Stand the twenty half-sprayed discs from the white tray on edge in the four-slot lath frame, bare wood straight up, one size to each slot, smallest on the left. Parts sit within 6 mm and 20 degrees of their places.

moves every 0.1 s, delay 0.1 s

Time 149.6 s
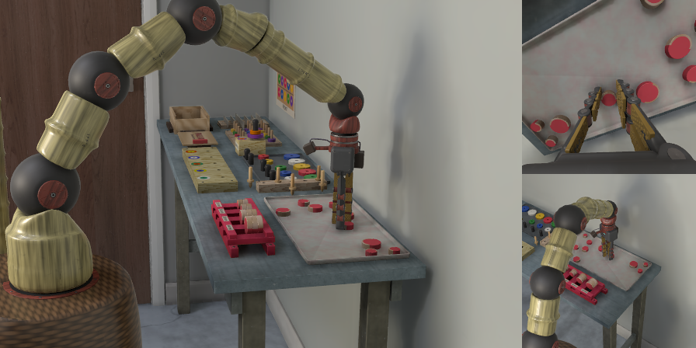C516 R549645673500600499518501598028e467525630

R500492499
R499486499500498499500
R494481499499488495500
R486482499498477491500
R479482499495463485500
R473484499491452482500
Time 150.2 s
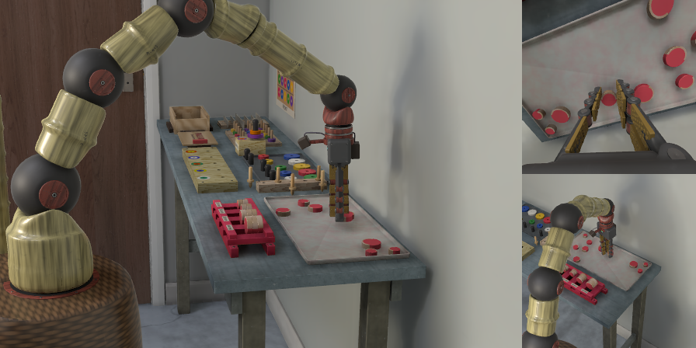C516 R547639673506600499502501600028e460520628

R470485499487447479500
R470487500485447479500
R471489499482450480500
R472490498480454480500
R474491499479459480500
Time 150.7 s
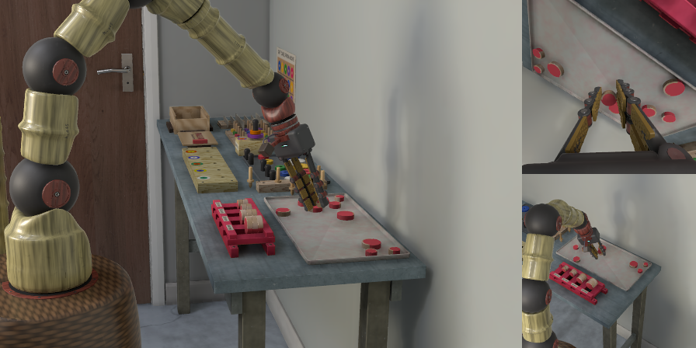C516 R532633673542591499430534563028e436507623

R475491499479462481500
R476492498477464481500
R475492498475465480500
R472492498470465477500
R469492499466464474500
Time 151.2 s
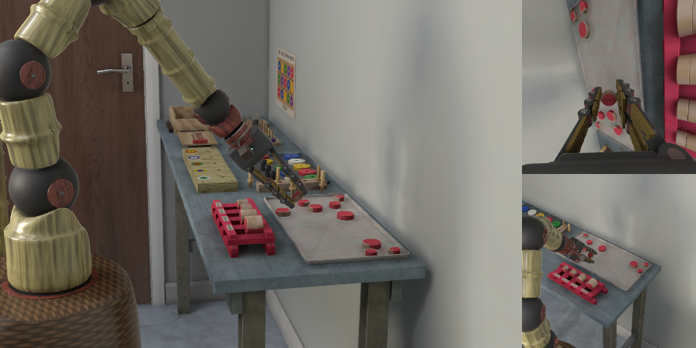C516 R519629673570572505429570489028e418507615

R467492499462465472500
R466493499460468470500
R465493500457472469500
R464494500455477468500
R462495500452482468500
